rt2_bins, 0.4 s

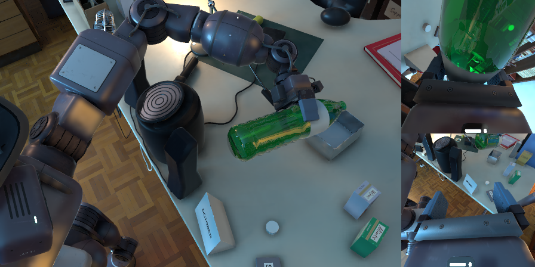R 533 -73 350, 8 95 -30, 97 -1 23, 94. L 757 442 225, 41 -85 -34, 45 -13 88, 78. Camera 714 -82 946, -21 51 -83, 96 26 -8

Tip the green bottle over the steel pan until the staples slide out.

0 128 128 128 128 128 128 0 138 139 124 100 192 116 53
